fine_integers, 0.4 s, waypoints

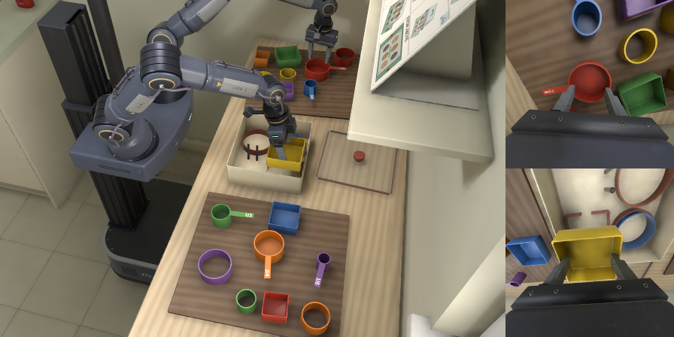R 555 -103 132, 25 0 -97, -2 100 0, 78. L 574 437 90, 0 0 -100, -98 19 0, 56. Base. Camera 688 -1044 1143, -16 63 -76, 97 25 0
55467,-10342,13177,-350,28919,-8,7840,57435,43702,8974,-20004,24204,28,5617,0,0,0

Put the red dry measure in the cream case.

55342,-10473,10798,-463,28949,121,8207,57488,43623,6786,-20223,24039,32,5617,-5,-11,-1
